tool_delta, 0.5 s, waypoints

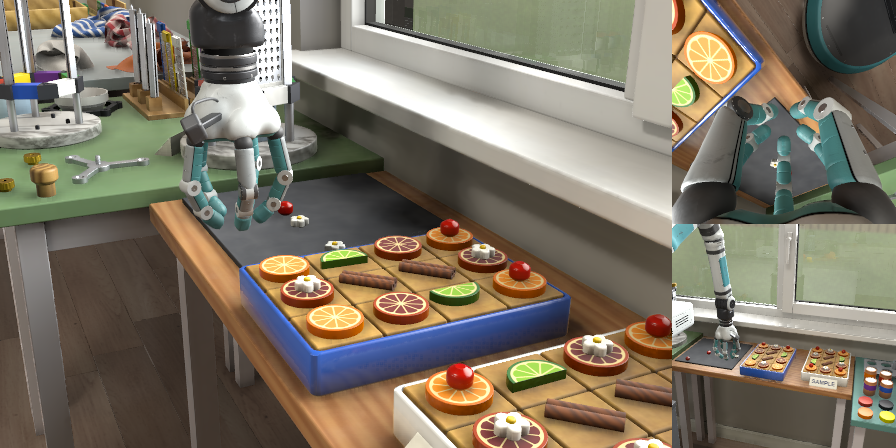R -114 317 893, 0 100 0, -35 0 93, 35, tips 0 -25 146, 24 -8 147, 15 20 147, -15 21 147, -25 -8 147. Base. Camera 400, 0 35 94, 100 1 0

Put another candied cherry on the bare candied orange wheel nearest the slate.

R496620513500500503483t500504499i492503497m496494497r505493497l507502498 B500500500
